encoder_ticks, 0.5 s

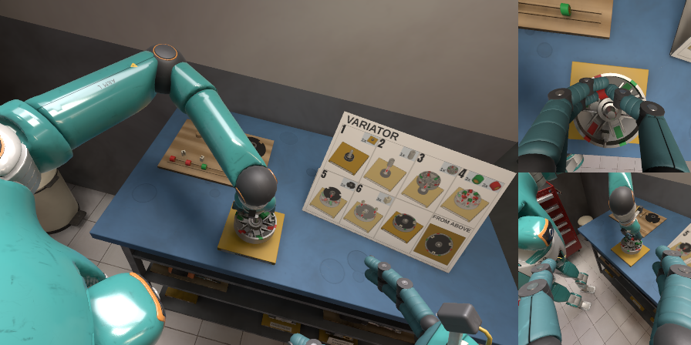R joints 63 52 -16 99 125 -90 50, 403 -97 330, -25 83 -50, 97 25 -5, 126, tips 0 -75 146, 12 74 147, -12 74 147. L joints 90 56 -86 115 -112 93 46, 456 214 79, 26 35 -90, 83 -56 3, 1, tips 0 9 145, 12 -3 144, -12 -15 147. Torso joints 480. Base. Camera 217 -133 687, 37 55 -75, 90 -41 14
2770,2638,1866,3173,3468,1023,2620,126,0,-75,146,12,74,147,-12,74,147,3075,2688,1075,3357,778,3102,2574,1,0,9,145,12,-3,144,-12,-15,147,480,0,0,2048

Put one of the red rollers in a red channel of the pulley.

2770,2638,1866,3173,3468,1023,2620,126,0,-75,146,12,74,147,-12,74,147,3083,2642,1076,3242,881,3136,2460,0,0,2,142,12,-2,145,-12,-5,144,480,0,0,2048
